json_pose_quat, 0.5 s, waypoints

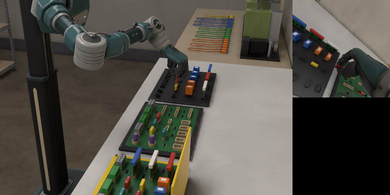R 543 -62 109, 0 0 -100, 100 1 0, 3, tips 15 37 124, 24 55 126, 6 56 125, -10 43 56, -22 42 51. Base. Camera 791 -1431 697, -24 87 -44, 96 26 0
{"arm": {"position": [0.543, -0.062, 0.109], "rotation": [0.000, 0.703, 0.711, 0.002], "gripper": 0.003, "thumb": [0.015, 0.037, 0.124], "index": [0.024, 0.055, 0.126], "middle": [0.006, 0.056, 0.125], "ring": [-0.010, 0.043, 0.056], "little": [-0.022, 0.042, 0.051]}, "base": [0.000, 0.000, 0.000]}

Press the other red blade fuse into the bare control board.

{"arm": {"position": [0.552, -0.184, 0.109], "rotation": [0.000, 0.703, 0.711, 0.001], "gripper": 0.000, "thumb": [0.018, 0.060, 0.114], "index": [0.021, 0.041, 0.120], "middle": [0.005, 0.045, 0.120], "ring": [-0.010, 0.044, 0.055]}}
